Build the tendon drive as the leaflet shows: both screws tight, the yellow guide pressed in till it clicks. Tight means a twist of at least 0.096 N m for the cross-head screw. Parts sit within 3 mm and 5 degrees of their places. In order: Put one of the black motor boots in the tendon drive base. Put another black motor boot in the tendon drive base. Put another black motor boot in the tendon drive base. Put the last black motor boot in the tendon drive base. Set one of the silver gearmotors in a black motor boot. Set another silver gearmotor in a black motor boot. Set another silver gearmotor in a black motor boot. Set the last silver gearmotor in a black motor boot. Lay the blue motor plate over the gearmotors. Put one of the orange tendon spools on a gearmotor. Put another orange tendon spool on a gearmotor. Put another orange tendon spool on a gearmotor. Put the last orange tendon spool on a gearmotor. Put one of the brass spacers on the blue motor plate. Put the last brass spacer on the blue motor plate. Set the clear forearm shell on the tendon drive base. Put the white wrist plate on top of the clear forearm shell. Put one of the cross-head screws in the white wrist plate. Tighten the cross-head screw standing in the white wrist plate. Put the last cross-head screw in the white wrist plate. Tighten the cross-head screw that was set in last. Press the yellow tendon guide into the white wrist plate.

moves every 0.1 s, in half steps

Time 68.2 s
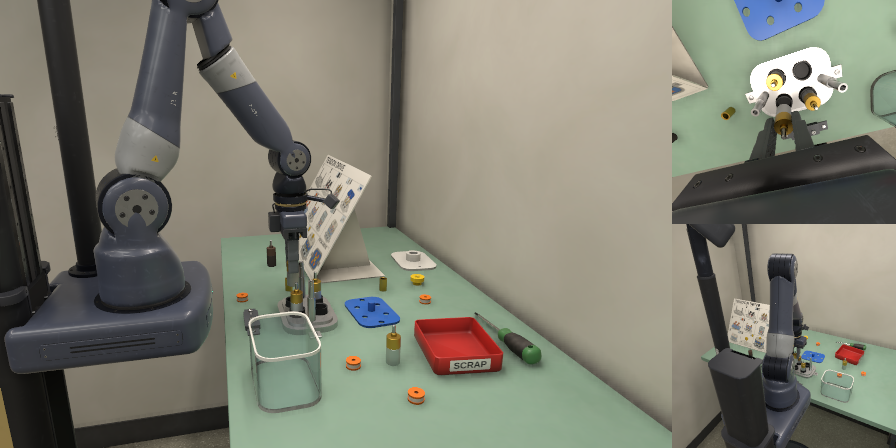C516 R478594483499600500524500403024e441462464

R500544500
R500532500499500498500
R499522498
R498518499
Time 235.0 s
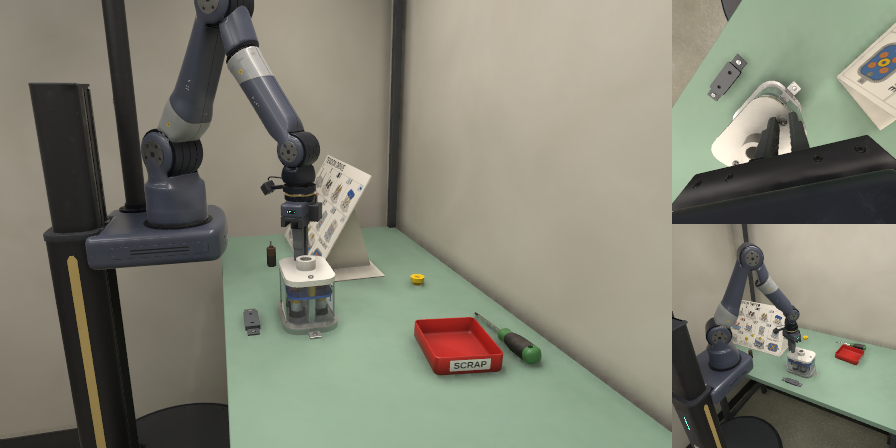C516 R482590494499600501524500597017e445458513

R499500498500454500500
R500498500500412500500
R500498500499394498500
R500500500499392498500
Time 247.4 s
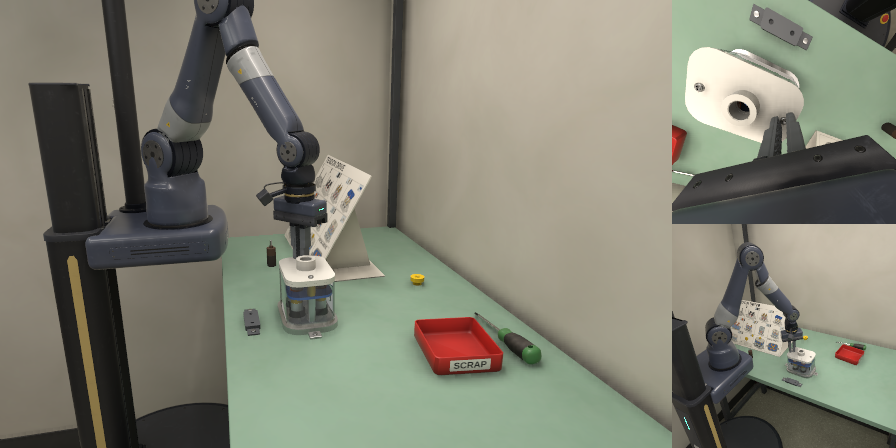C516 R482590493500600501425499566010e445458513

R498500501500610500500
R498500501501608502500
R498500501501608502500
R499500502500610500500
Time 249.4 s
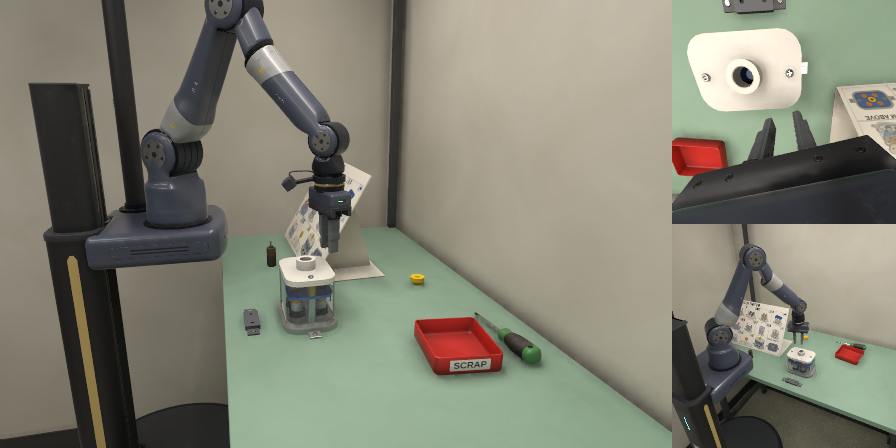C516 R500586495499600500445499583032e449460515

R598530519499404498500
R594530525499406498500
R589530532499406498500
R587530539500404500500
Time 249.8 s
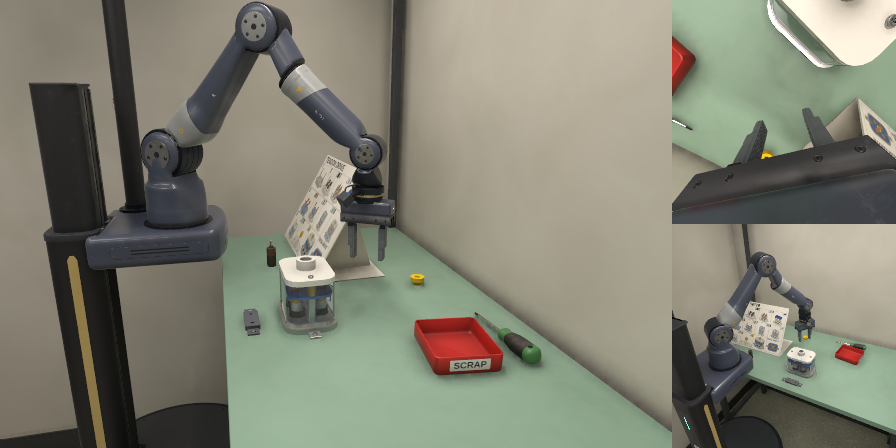C516 R520593500499600500404499527054e464471516

R584528544499404498500
R581528549499404498500
R580530557500404500500
R575530563500406500500
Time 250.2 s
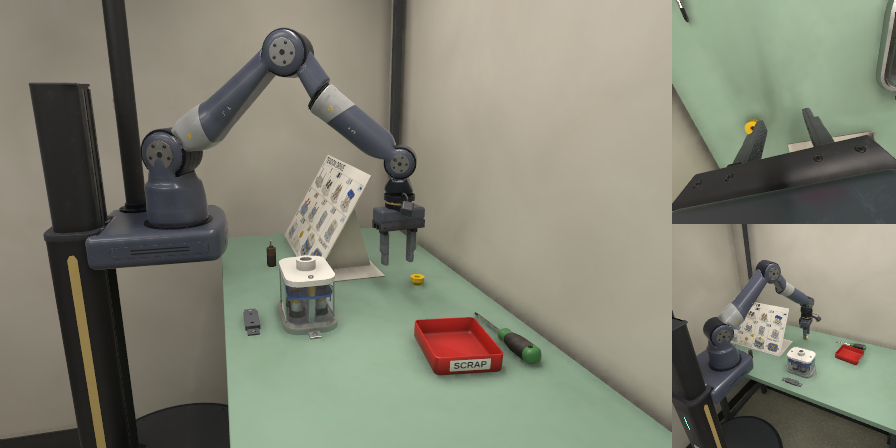C516 R538600512499600499410499456054e476483522

R571528566501408498500
R559522559501420498500
R541516543500440500500
R524510527500462500500
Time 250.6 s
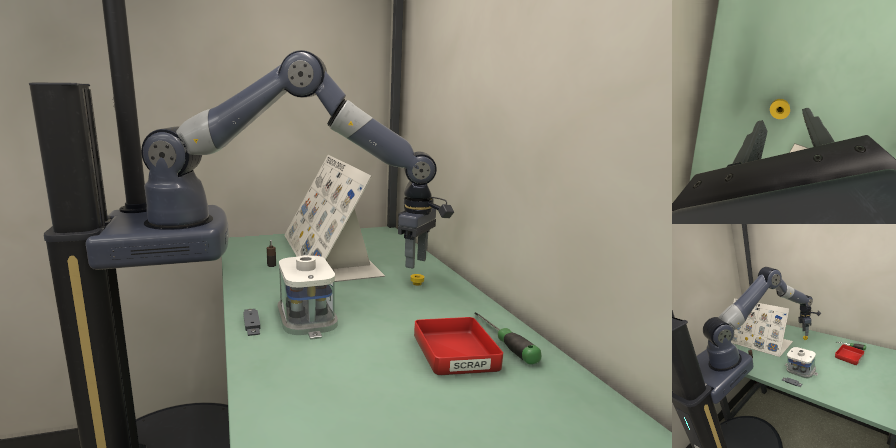C516 R550604523499600500446499416054e483493528

R509504510
R501498502
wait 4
R498498499
hold
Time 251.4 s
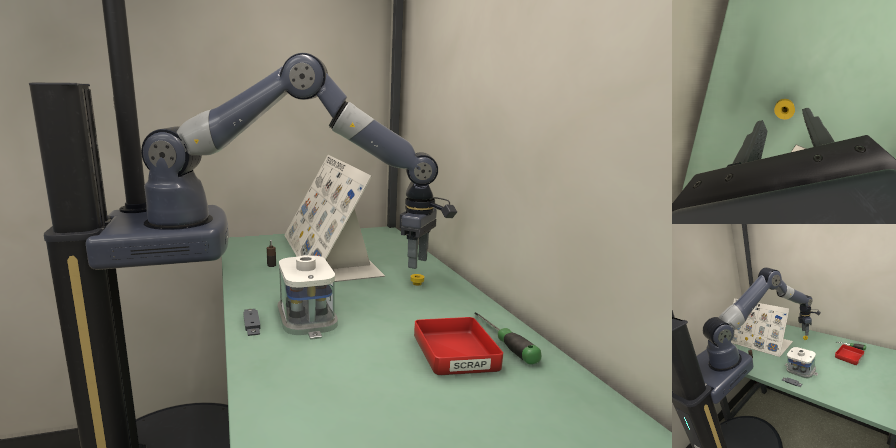C516 R551605524500600500448500415054e484494529

R498498499
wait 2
R498522499
R497542497
R497546497
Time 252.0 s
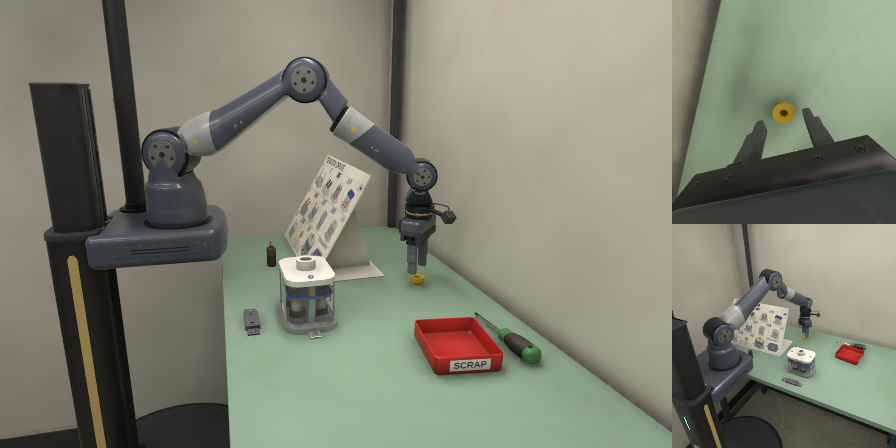C516 R551609523500600500448500415054e485497528

R499534496500500500500
R498520499
hold
hold
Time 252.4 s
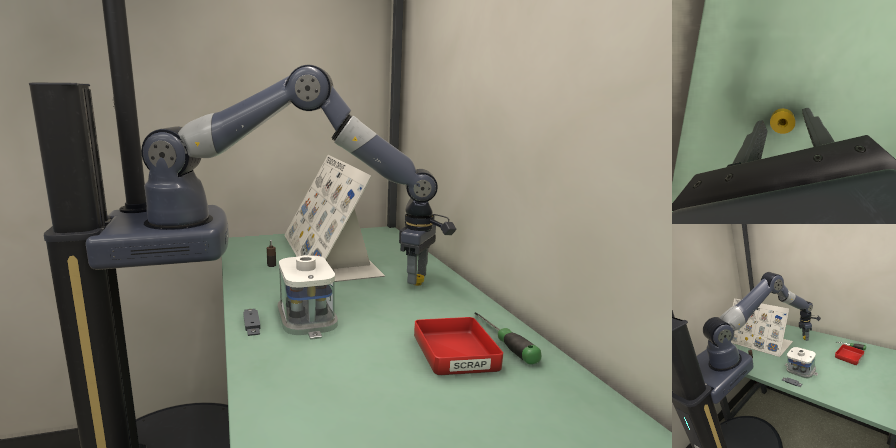C516 R551614523499600500448500415054e487500528

R498498501500500500460
R498498501500500500460
R498498501500500500460
R498498499500500500460
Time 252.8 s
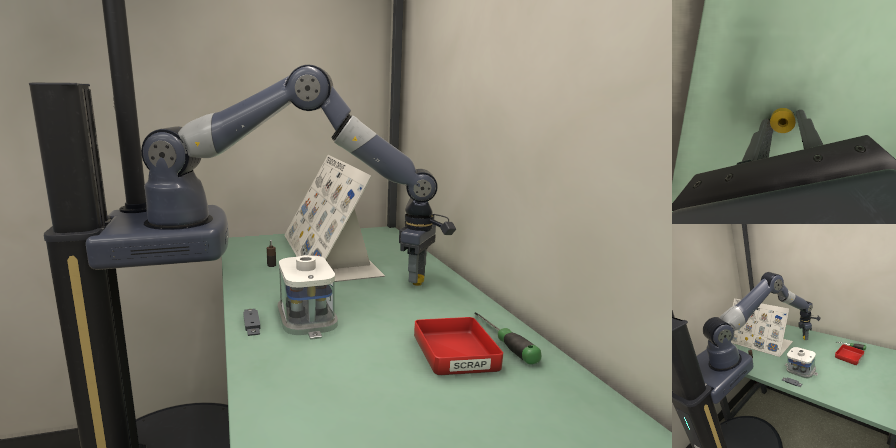C516 R551614523499600500448500415034e487500528

hold
hold
hold
hold
R500472500
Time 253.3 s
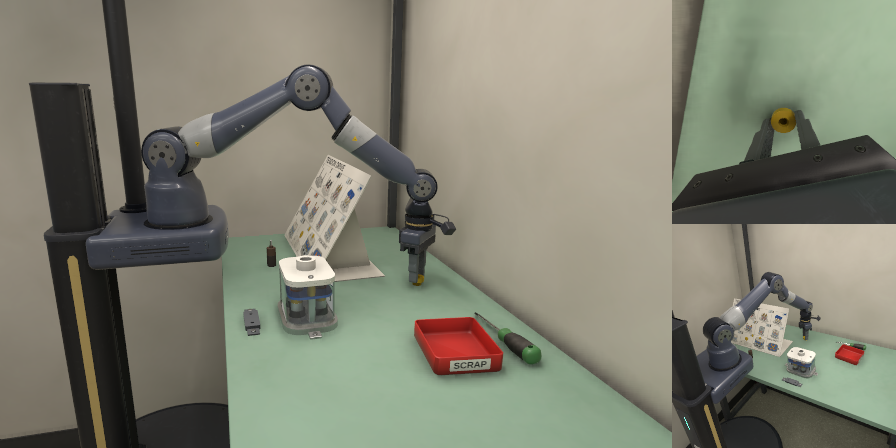C516 R550614523499600500448499415033e487500528

R499442496
R497422480
R493420458
R479436437
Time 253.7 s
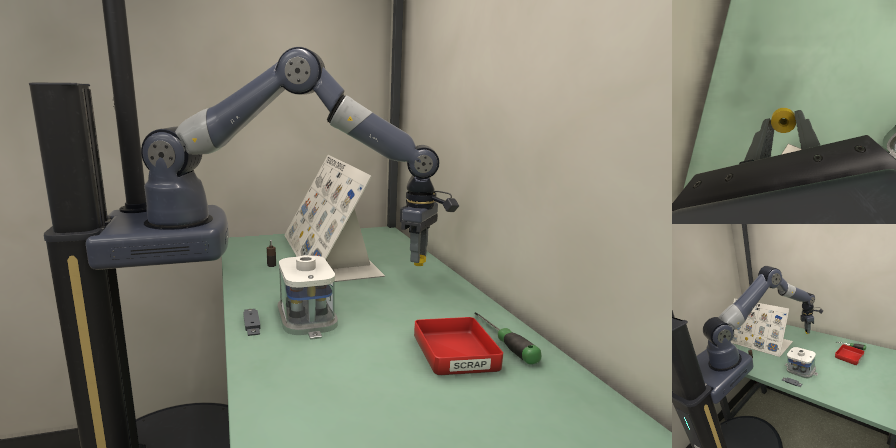C516 R550600519500600500448500415033e482491526

R462454421
R444462422500498500500
R430462432
R421464445
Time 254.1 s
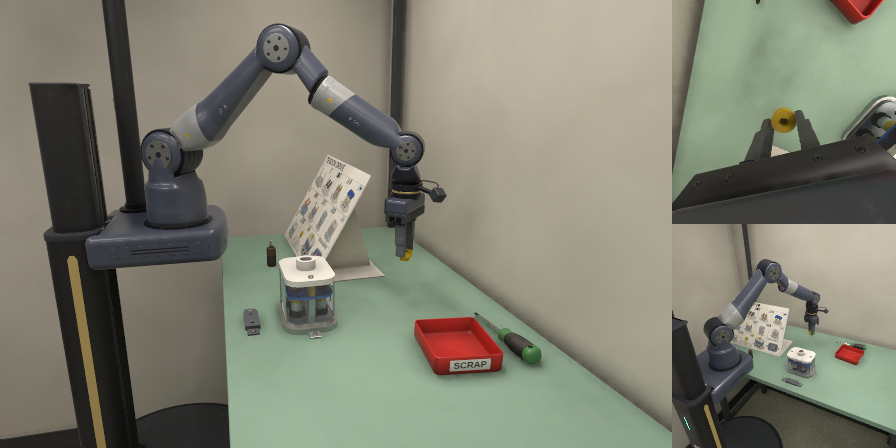C516 R537590501500600500448500414033e474481518

R415466452
R410468458
R409468462
R410468464
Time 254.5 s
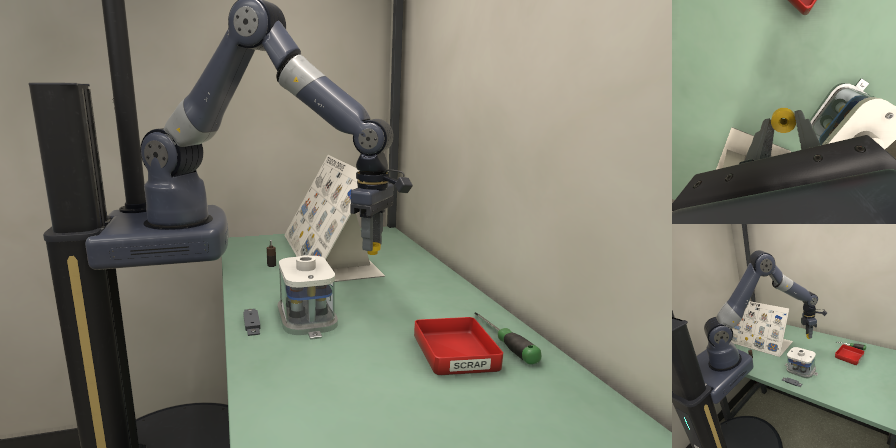C516 R518583492500600500449500414033e461469514

R408468465
R408468465
R408468465
R410468466
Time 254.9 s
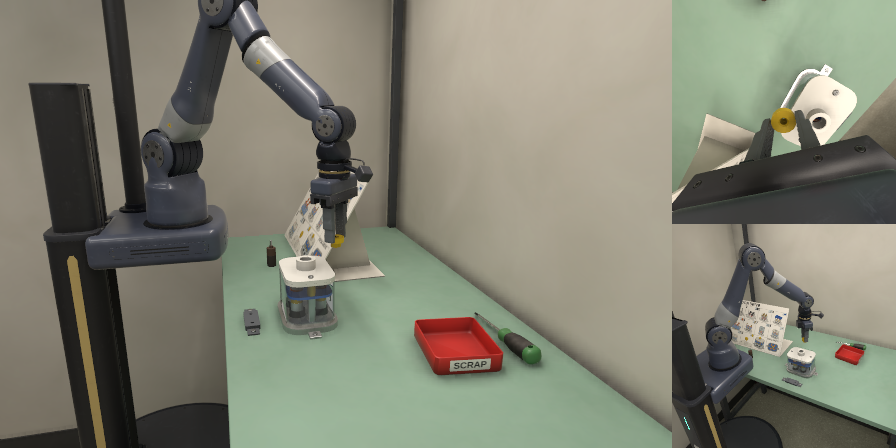C516 R498576485500600501449501414033e447459513

R415470467
R431476475
R454484483
R479492491
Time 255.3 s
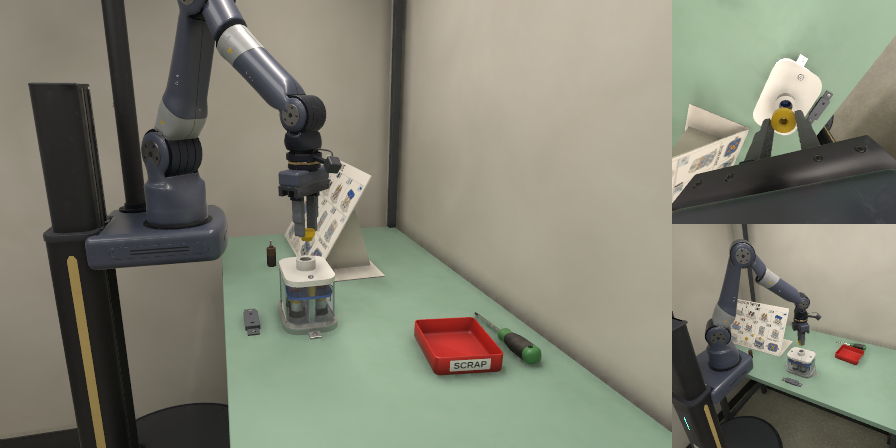C516 R485572480500600501448500414033e436454513

R493498498
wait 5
R500500500
hold
hold
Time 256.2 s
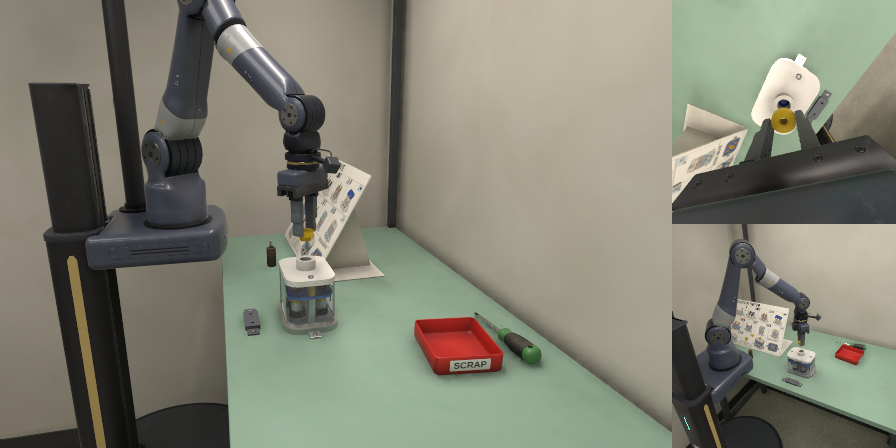C516 R485572480500600500449500414033e435454513

R500518500
R500538500
R498544501
R498538501
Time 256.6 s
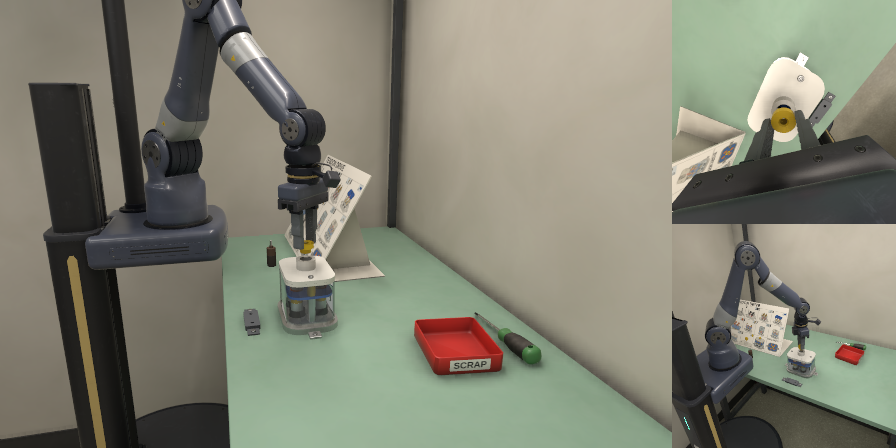C516 R485579480499600501449500414033e439456511

R500528500
R500520500
R498516501
R498516501
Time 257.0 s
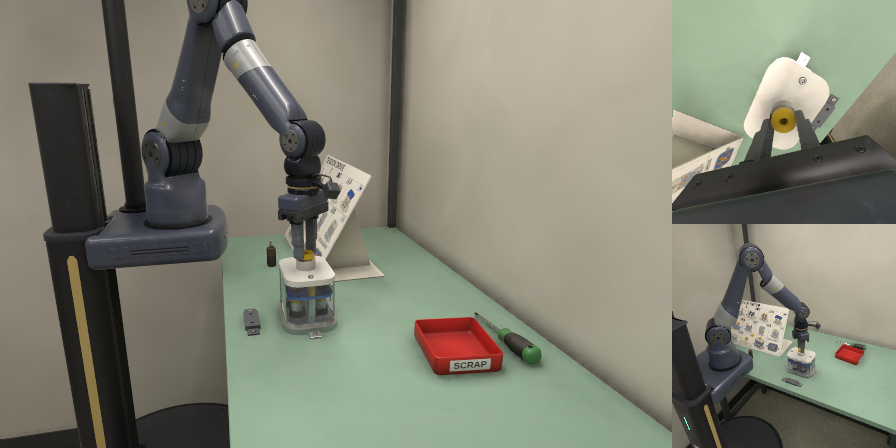C516 R485584480500600500449500414033e442458509

R500516500
R500518500
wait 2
R498516501
hold
R498514501
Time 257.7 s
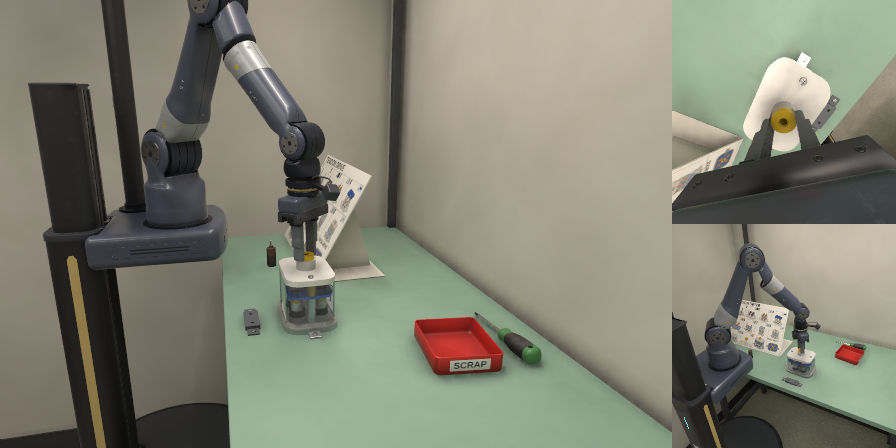C516 R485585480500600500448500414033e443459508

R498504501
R498496501
R498494501
hold
hold
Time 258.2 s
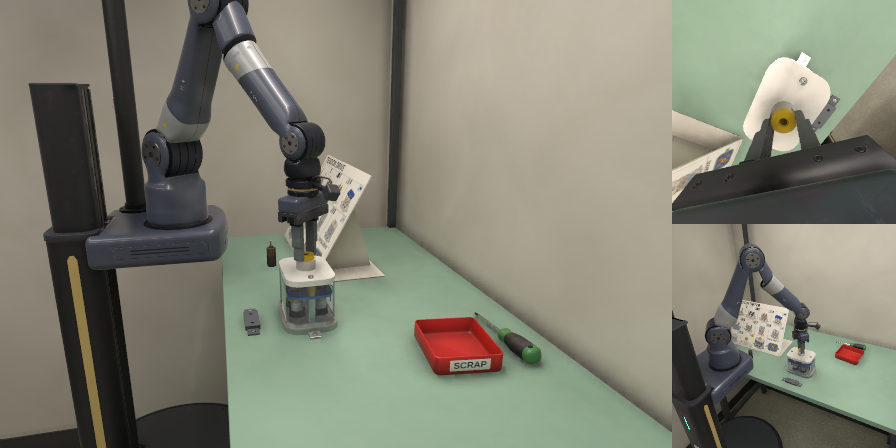C516 R485585480500600500448500414033e443459508

R498494501501500502510
R498494501501500502507
hold
hold
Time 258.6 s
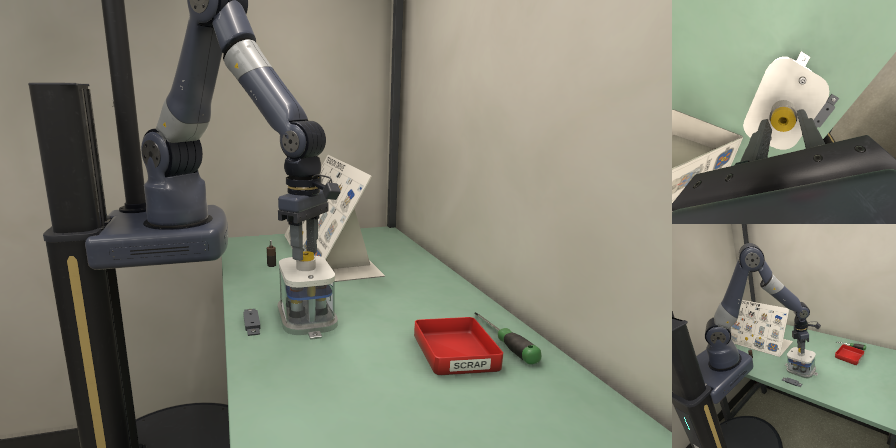C516 R485584480499600501448500414040e442459509

R500488500
R498466499
R489442499
R478424496
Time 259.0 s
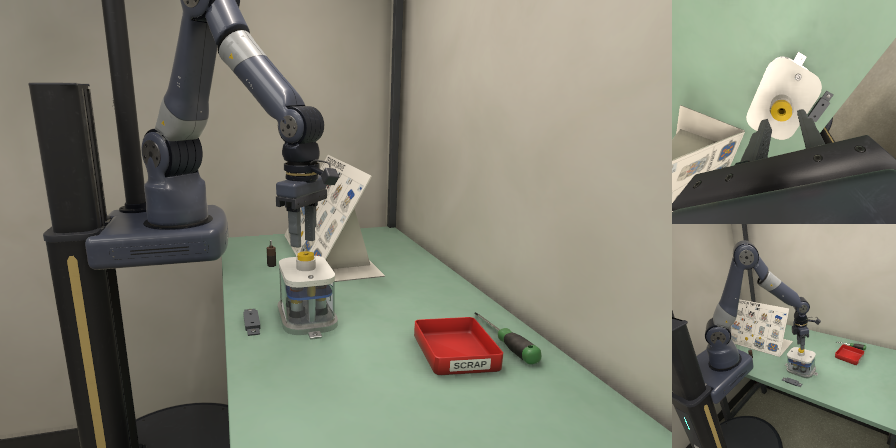C516 R484575479499600501449500414040e438456511

R469418494500500500540
R467418492500500500540
R472432495500500500540
R480452495500500500540
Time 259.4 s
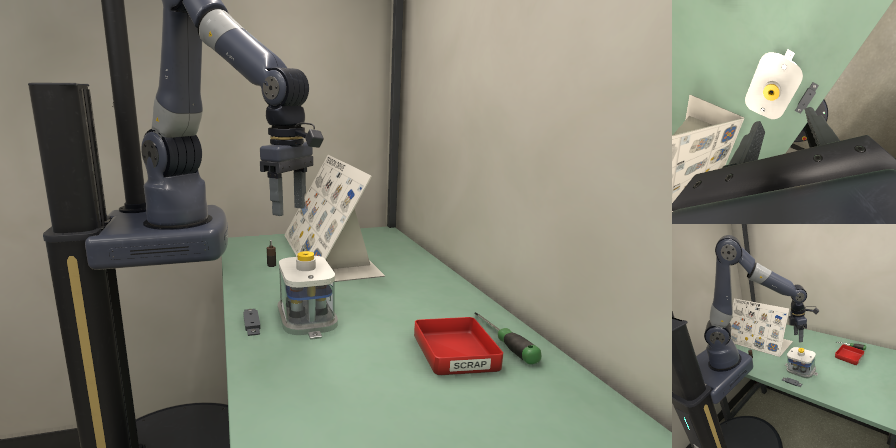C516 R477559478500600500448500414065e425450519

R489472497500500500540
R496488499500500500540
hold
hold
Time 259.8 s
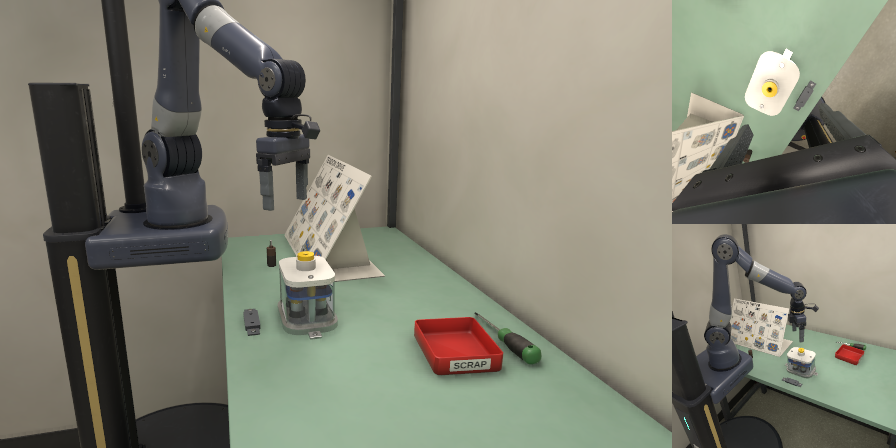C516 R476556478500600500449500414101e422449520

hold
hold
hold
hold
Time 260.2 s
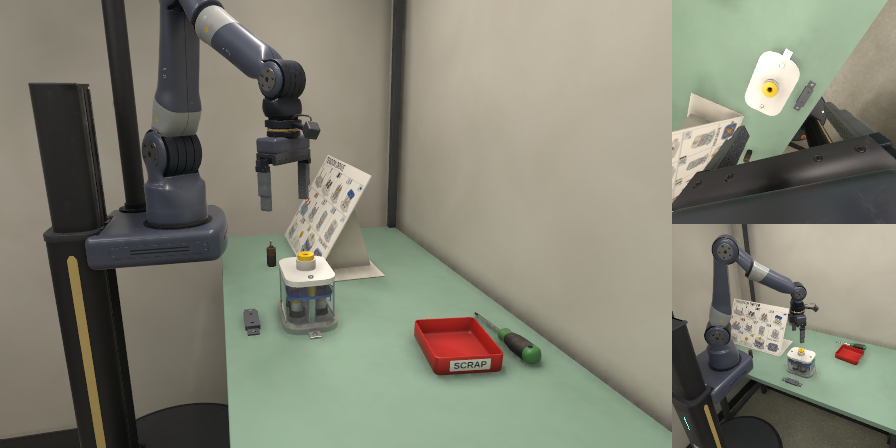C516 R477556478500600500449500414110e423449520

hold
hold
hold
hold
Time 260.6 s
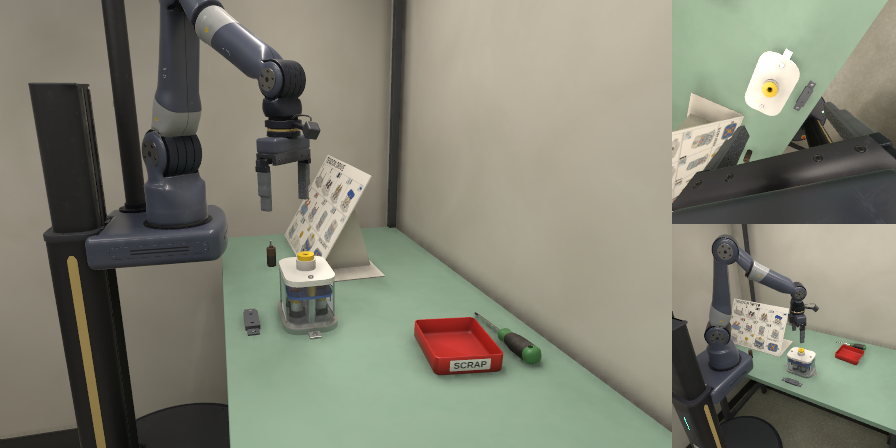C516 R477556478500600500449500414110e423449520

done
